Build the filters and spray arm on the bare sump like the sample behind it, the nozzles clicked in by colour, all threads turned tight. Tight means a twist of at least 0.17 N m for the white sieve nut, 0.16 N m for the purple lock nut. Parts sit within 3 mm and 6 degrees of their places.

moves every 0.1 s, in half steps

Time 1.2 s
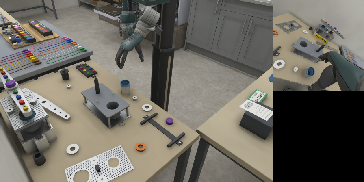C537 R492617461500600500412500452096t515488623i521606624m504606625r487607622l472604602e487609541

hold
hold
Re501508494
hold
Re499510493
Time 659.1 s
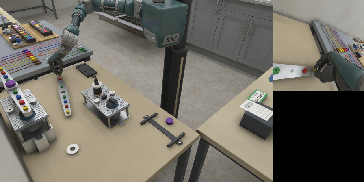C537 R386651498501600500400501509003t515538624i523557625m506556625r490541561l478540555e423577575

R500502500
R498504501
hold
hold
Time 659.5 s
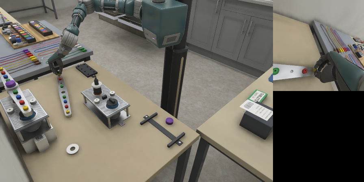C537 R385651498501600500400501509003t515538624i523557625m506556624r490541561l478540555e423577575

Rt500503499r500500499
hold
Rr500501498
R503508500m500498499l500501499
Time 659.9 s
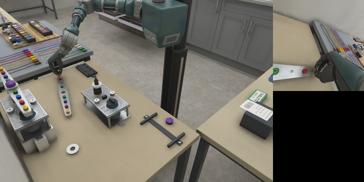C537 R385651498501600500400501509003t515539624i523557625m506556624r490541560l478540555e423577575

R503512500
R503512500
hold
R503510500
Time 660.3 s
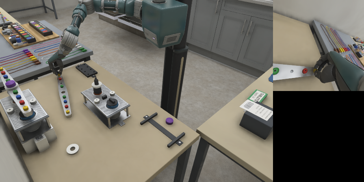C537 R385652498501600500400501509003t514539624i523557625m506556624r490542559l478541554e423578575

hold
hold
R503514500
R506520501
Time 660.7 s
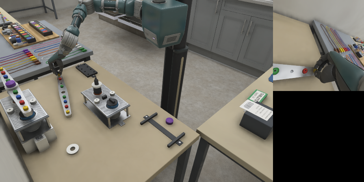C537 R385652498500600500400501509003t514539624i523557625m506556624r490542559l478541554e423578575

R506520501
hold
hold
R503502500e499494493
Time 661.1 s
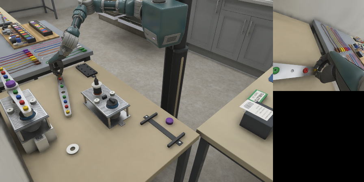C537 R385653498500600500400500509003t514538624i523557625m506556624r490542559l478541554e423578574

R504492499
R503490498
Rt501502499
Ri500498499
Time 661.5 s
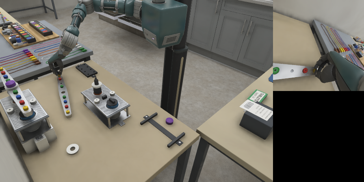C537 R385652498501600500400501509000t515540623i523556625m506554624r490542559l478541554e423577574

Rt501501500i500499500m500500501
Rr500499501l501499501
Rt500497502r500498507l501498506
Rt500501501i500496500m500496500
Rt500502501m500496501
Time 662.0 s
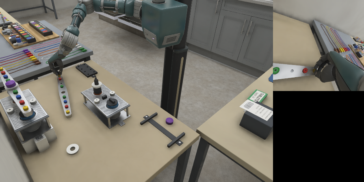C537 R385652498501600500400501509001t515539624i523555625m506554625r491540564l479539558e423577574

Rt500504500i500496500
R503498500t500504499i500499500m500499500
Rt500506498i500498499m500498498r500501498l500501498
Rr500500497l500500497
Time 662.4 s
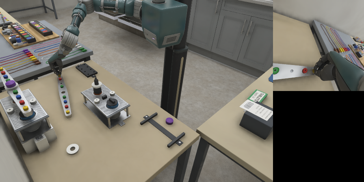C537 R385651498501600500400501509000t515542624i524552625m506551625r490541565l479539559e423576574

R502490499501496502500t500502499i500500499m500500499r500500498l500500498
R502474499501490502500t500492501i501509501m501510501r500499500l500499500
R502460499500480500500t500481501i502518501m500519501r500500502l500500502
R503454500500472500500t500478500i500520500m500521500
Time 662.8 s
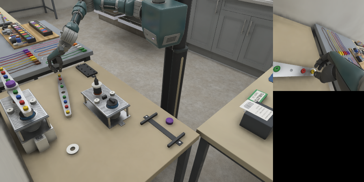C537 R385646498500600501400500499017t515532625i525564626m506564626r491540565l479539558e424574577

R503452500500466500500i499514500
R503452500500462500500m500507500
R502452499499462498500
R503452498499464498500e512476534
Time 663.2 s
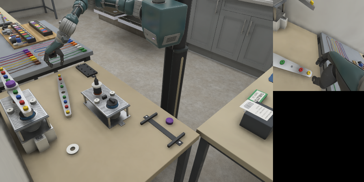C537 R385636498501600500404501473039t515520624i524574626m506574625r491540565l479539559e426571584

R504452499500464500500t500499500
R504452499500462500500
R504452499500462500500
R504452502498464501500
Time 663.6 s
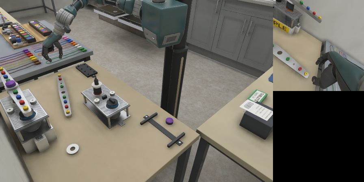C537 R386626498500600501415501448040t515519624i524574626m506574625r491540565l479539559e428567590

R506450501498464501500
R507452499500464500500
R509452498500462500500
R510454500500462500500
